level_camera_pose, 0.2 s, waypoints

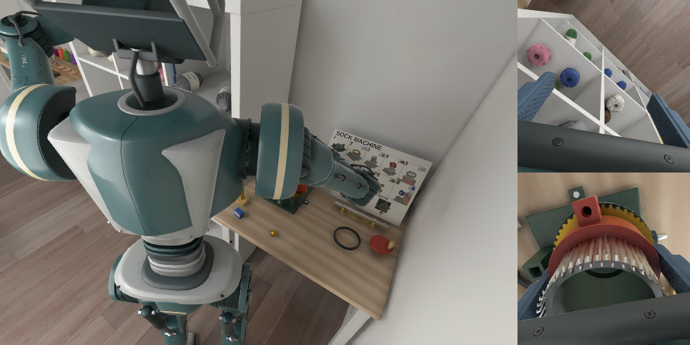R 175 688 762, 0 100 -1, -55 0 -83, 110. L -336 344 873, 0 100 0, -100 0 6, 110. Base. Camera 801, 4 65 76, 100 -6 0
R544672440500600499445500417110 L416586468500600500400500506110 B500500500

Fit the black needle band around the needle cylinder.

R544667440
